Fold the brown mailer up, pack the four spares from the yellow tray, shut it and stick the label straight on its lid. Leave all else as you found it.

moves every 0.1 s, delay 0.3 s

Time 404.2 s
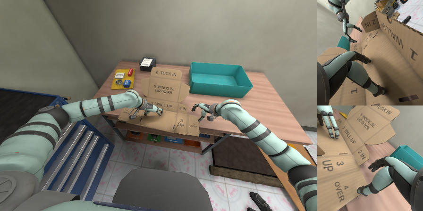C552 R554635343472596491472501596060t513503604i518576606m503576605e608596258 L489639341503599517400503497081t513509602i518418606m503410605e403580299 E506546

R476500501501499499500
R482497495502496499500 Li502504500
R490493486504492498500 Li502503500
R496491479506488496500
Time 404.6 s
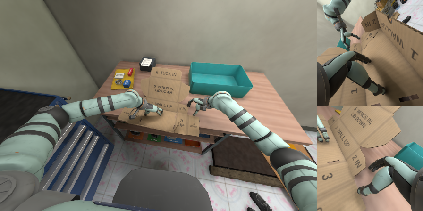C552 R546636347472595488471504596060t513503604i518576606m503576605e602596266 L489639341502599517400503497081t513508603i518418606m503410605e403580299 E506546

R499492480507486495500 Li501506501
R499494484506486496500 Li501506502
R499495486506486496500 Li501507502
R498495487507485496500i500499500
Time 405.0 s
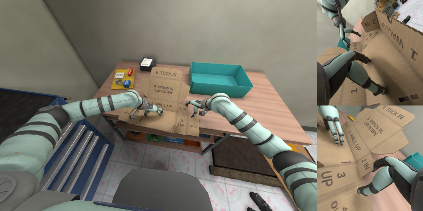C552 R543633340479597492456498590060t513503604i517576605m503576605e605596263 L489639341502599517400503497081t513508603i518417605m503410605e403580299 E506546

R494496489508485497500 Li501505501
R491497491508486497500i501499500
R489496492508486498500 Li501504500
R488496493508486498500
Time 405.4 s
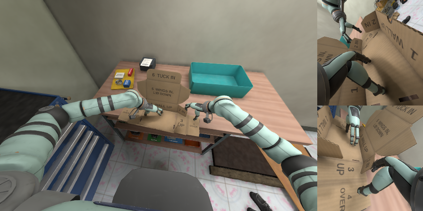C552 R542631335486599499437491577060t513503604i517576605m503576605e608595260 L489639341502599517400503497081t513508603i518418606m503410605e403580299 E506546

R483497495508486497500
R478498499507486496500 Li501506502
R473500505506487495500e482505517 Li501507502
R470502510505489493500m501500500e476505522 Lt504498500
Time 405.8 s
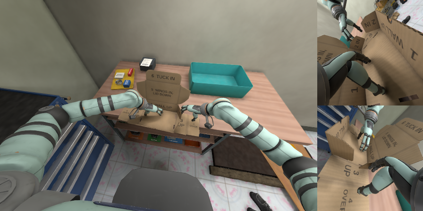C552 R537630332489599509422486561060t513503604i518575605m503576605e607595260 L489639341502599517400503497081t513509603i517417605m503410605e403580299 E506546

R473504512504492493500 Li502505501
R479504513502495494500
R489502508501497497500
R497500502 Li502504501
